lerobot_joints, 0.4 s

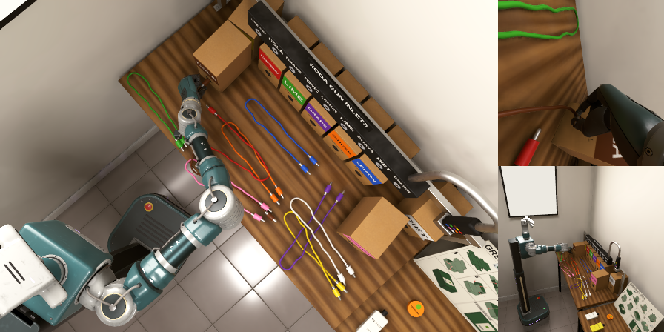R joints 88 16 -119 79 25 -23 26, 684 70 56, 69 -14 -71, 20 98 0, 0, tips 19 34 125, 18 54 125, 6 44 67, -10 41 60, -21 41 54. Torso joints 728. Base. Camera 445 -281 1338, 7 4 -100, 56 -83 1
{"j1.pos": 88.4, "j2.pos": 16.4, "j3.pos": -119.2, "j4.pos": 78.7, "j5.pos": 24.6, "j6.pos": -22.6, "j7.pos": 25.5, "grip.pos": 0, "thumb_x.pos": 18.7, "thumb_y.pos": 34.0, "thumb_z.pos": 124.8, "index_x.pos": 17.5, "index_y.pos": 54.2, "index_z.pos": 125.1, "middle_x.pos": 6.5, "middle_y.pos": 43.6, "middle_z.pos": 67.1, "ring_x.pos": -9.6, "ring_y.pos": 41.0, "ring_z.pos": 59.7, "little_x.pos": -21.2, "little_y.pos": 40.9, "little_z.pos": 53.7, "t1.pos": 728.2, "forward.pos": 0.0, "left.pos": 0.0, "turn_left.pos": 0.0}

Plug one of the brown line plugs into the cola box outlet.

{"j1.pos": 88.1, "j2.pos": 16.0, "j3.pos": -119.4, "j4.pos": 75.1, "j5.pos": 24.6, "j6.pos": -21.2, "j7.pos": 24.8, "grip.pos": 0, "thumb_x.pos": 17.1, "thumb_y.pos": 52.6, "thumb_z.pos": 119.0, "index_x.pos": 19.6, "index_y.pos": 39.5, "index_z.pos": 119.3, "middle_x.pos": 6.5, "middle_y.pos": 44.4, "middle_z.pos": 63.2, "ring_x.pos": -9.7, "ring_y.pos": 42.2, "ring_z.pos": 57.2, "little_x.pos": -21.4, "little_y.pos": 41.1, "little_z.pos": 51.3, "t1.pos": 728.4, "forward.pos": 0.3, "left.pos": -0.2, "turn_left.pos": -0.1}
